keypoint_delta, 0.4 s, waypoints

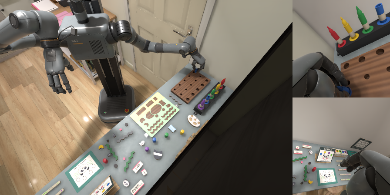R -345 505 410, 0 100 0, 8 0 -100, 96, tips 17 -13 122, 29 106 123, 6 107 125, -18 107 121. L 358 883 793, 1 100 -1, -89 2 46, 8, tips 16 -34 123, 25 -59 125, 6 -58 125, -13 -40 61. Base. Camera 967, -2 85 53, 100 3 0

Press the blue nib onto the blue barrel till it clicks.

R500500499t500500500 L509457413509499496494499499t501492498i500503499m500503498r500500497 B500500500
